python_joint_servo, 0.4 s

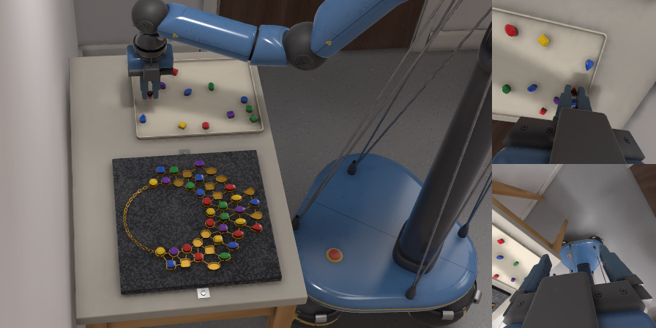R joints -27 28 86 0 -114 27, 532 11 141, 0 0 -100, 0 -100 0, 94. L joints 17 24 75 0 -98 108, 559 359 42, 0 0 -100, 82 57 1, 13. Torso joints 760. Base. Camera -69 1438 1387, 21 -58 -79, -90 -44 9
right.servo_j([-0.465, 0.480, 1.509, 0.000, -1.989, 0.465])
right.gripper.move(0.094)
left.servo_j([0.291, 0.411, 1.306, -0.001, -1.711, 1.886])
left.gripper.move(0.013)
torso.move(0.760)
base.move(0.000, 0.000, 0.000)

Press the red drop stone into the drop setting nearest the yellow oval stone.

left.servo_j([0.363, 0.303, 1.536, 0.002, -1.842, 1.560])
left.gripper.move(0.000)
